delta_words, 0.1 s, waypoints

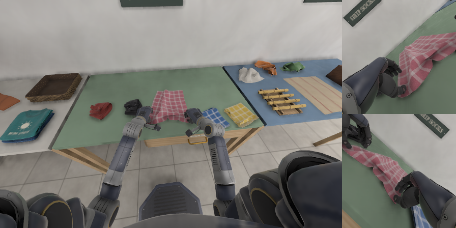R 105 587 422, -16 91 38, -35 -41 84, 11, tips 15 34 124, 21 60 125, 4 60 126, -12 61 122, -27 63 109. L -132 582 435, 4 91 41, -9 41 -91, 39, tips 15 -21 124, 21 -74 126, 4 -74 126, -13 -75 121, -28 -76 109. Base. Camera 1407, 0 79 61, 100 0 0

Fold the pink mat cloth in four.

R right 2 down 4 near 25 ccw 3 open 8t500493502i500501500m500500500r500500500l500500500 L left 6 down 4 near 34 ccw 2 open 7t500506500i500500500m500500500r500500500l500500500 B500500500
